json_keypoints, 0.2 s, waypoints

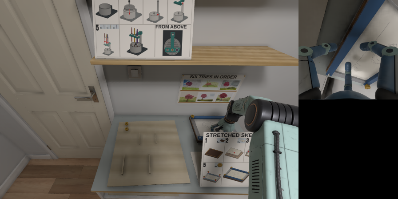R 567 -263 53, 1 -1 -100, 100 0 1, 60, tips 0 -37 139, 33 19 140, -33 19 140. Base. Camera 56 211 771, 78 1 -63, 1 -100 0
{"arm": {"points": [565.9, -261.9, 173.3, 527.0, -262.8, 53.0, 606.8, -262.6, 53.7], "thumb": [0.0, -37.2, 139.4], "index": [33.0, 19.2, 139.7], "middle": [-33.2, 19.2, 140.0]}, "base": [0.0, 0.0, 0.000]}

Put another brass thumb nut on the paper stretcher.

{"arm": {"points": [566.8, -261.8, 187.3, 526.4, -262.8, 67.3, 607.5, -262.6, 67.4], "thumb": [0.0, -36.9, 138.9], "index": [32.7, 18.7, 139.8], "middle": [-32.7, 18.9, 140.0]}, "base": [0.0, 0.5, 0.000]}
